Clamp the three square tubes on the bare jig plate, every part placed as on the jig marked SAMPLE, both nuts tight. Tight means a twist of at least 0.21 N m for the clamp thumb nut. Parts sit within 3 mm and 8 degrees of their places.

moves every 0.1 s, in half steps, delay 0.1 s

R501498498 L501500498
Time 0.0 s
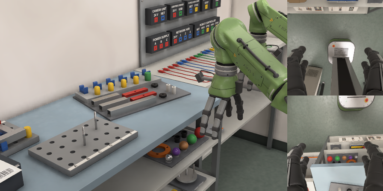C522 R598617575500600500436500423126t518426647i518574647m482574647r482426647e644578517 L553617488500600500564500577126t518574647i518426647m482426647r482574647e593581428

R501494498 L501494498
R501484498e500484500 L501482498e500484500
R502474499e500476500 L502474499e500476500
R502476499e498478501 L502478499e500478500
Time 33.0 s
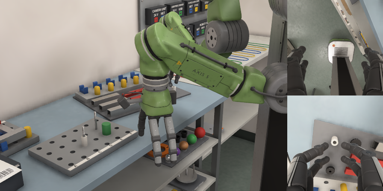C522 R525637629499600499440499420027t518478647i518521647m482521647r482479647e550594559 L505613452500600500473500596126t518574647i518426647m482426647r482574647e577576450

hold
hold
hold
R501500498
hold
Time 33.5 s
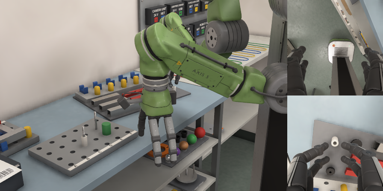C522 R525636629500600500440500420027t518478647i518521647m482521647r482479647e550594559 L505613452500600500473500596126t518574647i518426647m482426647r482574647e577576450

hold
hold
R502506499
R502514499
R502518499
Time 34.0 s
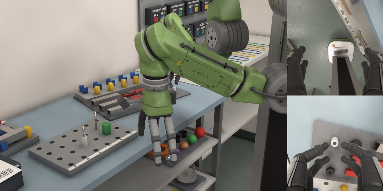C522 R525638629500600500440500420027t518478647i518521647m482521647r482479647e550594559 L505613452500600500473500596126t518574647i518426647m482426647r482574647e577576450

R502518499
R502514499
R502510499
hold
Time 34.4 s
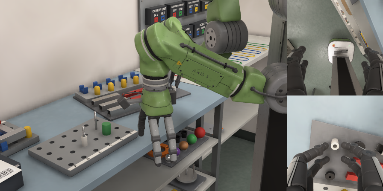C522 R525641629500600500440499420027t518478647i518521647m482521647r482479647e551596558 L505613452500600500473500596126t518574647i518426647m482426647r482574647e577576450

hold
hold
Rt500506500i500494500m500495500r500505500
hold
Rt500506500i500494500m500495500r500505500
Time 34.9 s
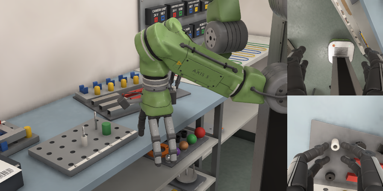C522 R525642629500600500440500420019t518483647i518518647m482518647r482482647e551596558 L505613452500600500473500596126t518574647i518426647m482426647r482574647e577576450

Rt500504500i500496500m500495500r500505500
Rt500509497i500487495m500488496r500511496
Rt500519491i500473486m500475487r500525488
R501492498t500523488i500467481m500471483r500529484
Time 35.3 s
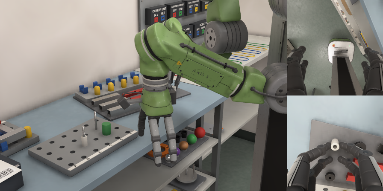C522 R525642629500600500440500420012t518486647i518514646m482506643r482493643e551596558 L505613452500600500473500596126t518574647i518426647m482426647r482574647e577576450

R499478498t500517491i500474487m500485492r500515492
R493464498t500514493i500478490m500490495r500510495
R482456496500498500500t500513494i500480491m500492496r500508496
R467452492499494498500t500513494i500481491m500492496
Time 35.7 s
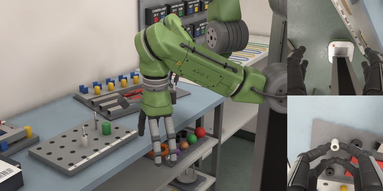C522 R523635628500600500440500420012t518486646i518514646m482505642r482494642e550593559 L505613452500600500473500596126t518574647i518426647m482426647r482574647e577576450

R449450489499490498500i500479490m500490495r500510495
R430452488500486500500t500514494
R415458484501484502500
R403464479500480500500
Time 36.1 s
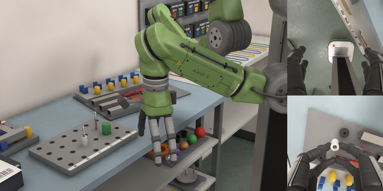C522 R509625626500600500448500415012t519486646i518514646m482505642r482494642e545588563 L505613452500600500473500596126t518574647i518426647m482426647r482574647e577576450

R398470474500478500500
R395474471499478502500
R395478464499478502500
R397482457501476502500
